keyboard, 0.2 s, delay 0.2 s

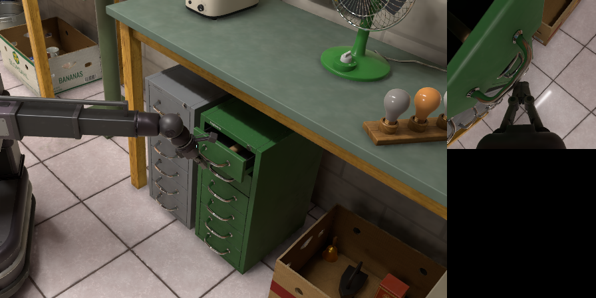R 5 981 1156, 53 84 11, -2 15 -99, 0. Camera 1005, 4 62 78, 100 -7 0

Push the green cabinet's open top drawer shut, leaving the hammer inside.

> d9 w8
